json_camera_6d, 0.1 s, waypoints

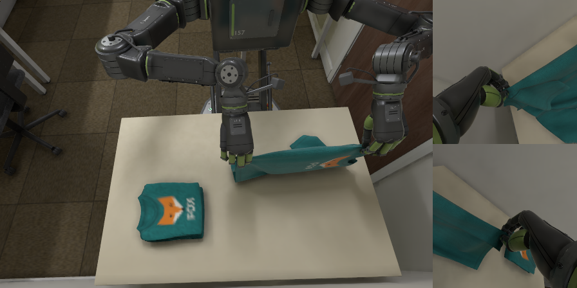R 69 34 645, 6 54 84, 7 84 -54, 0, tips 16 47 121, 22 60 126, 5 55 125, -12 51 122, -28 53 110. L 395 6 646, 6 53 84, -7 -84 54, 0, tips 15 -49 121, 23 -58 125, 4 -56 125, -12 -51 122, -27 -54 109. Base. Camera 780, -4 -44 -90
{"right": {"position": [0.069, 0.034, 0.645], "rotation": [0.996, -0.091, -0.010, 0.071, 0.836, -0.545], "gripper": 0.000, "thumb": [0.016, 0.047, 0.121], "index": [0.022, 0.060, 0.126], "middle": [0.005, 0.055, 0.125], "ring": [-0.012, 0.051, 0.122], "little": [-0.028, 0.053, 0.110]}, "left": {"position": [0.395, 0.006, 0.646], "rotation": [-0.995, 0.095, 0.012, -0.073, -0.840, 0.537], "gripper": 0.000, "thumb": [0.015, -0.049, 0.121], "index": [0.023, -0.058, 0.125], "middle": [0.004, -0.056, 0.125], "ring": [-0.012, -0.051, 0.122], "little": [-0.027, -0.054, 0.109]}, "base": [0.000, 0.000, 0.000]}

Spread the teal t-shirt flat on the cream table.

{"right": {"position": [0.071, 0.110, 0.664], "rotation": [0.996, -0.091, -0.010, 0.071, 0.834, -0.548], "gripper": 0.000, "thumb": [0.021, 0.080, 0.099], "index": [0.019, 0.034, 0.113], "middle": [0.005, 0.045, 0.119], "ring": [-0.012, 0.051, 0.122], "little": [-0.028, 0.053, 0.110]}, "left": {"position": [0.397, 0.081, 0.664], "rotation": [-0.995, 0.096, 0.013, -0.075, -0.844, 0.531], "gripper": 0.000, "thumb": [0.021, -0.080, 0.100], "index": [0.019, -0.035, 0.114], "middle": [0.005, -0.045, 0.119], "ring": [-0.012, -0.052, 0.122], "little": [-0.027, -0.054, 0.109]}, "base": [0.000, -0.001, 0.000]}
